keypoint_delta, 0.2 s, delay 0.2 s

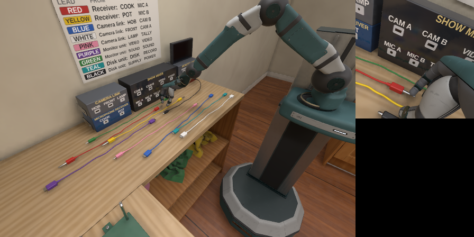R -69 491 770, -25 93 -26, -71 0 70, 14, tips 15 27 125, 15 67 126, 7 44 74. Base. Camera 540, 0 62 79, 100 0 0

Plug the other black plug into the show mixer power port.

R509524475492498499499498493t500500500i500500500m500500500 B500500500
